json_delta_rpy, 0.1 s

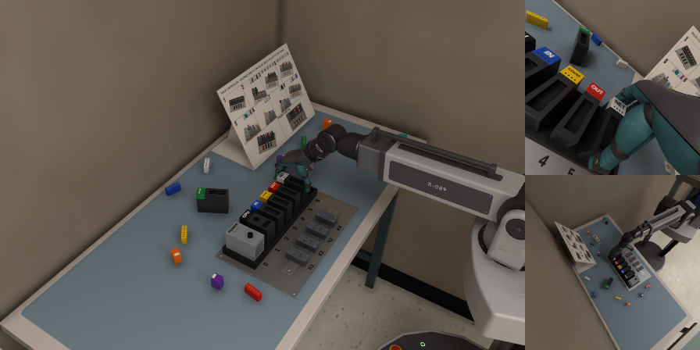R 640 -228 83, 0 3 -100, 95 -32 -1, 92, tips 15 -10 122, 21 99 120, 4 95 123, -13 93 120, -28 93 103. Base. Camera 447 967 1142, 18 -74 -65, -97 -24 1

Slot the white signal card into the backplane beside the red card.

{"arm": {"position": {"x": 0.1, "y": -0.3, "z": -2.0}, "rotation": {"roll": -0.3, "pitch": 0.4, "yaw": -0.1}, "grip": 0.83}}
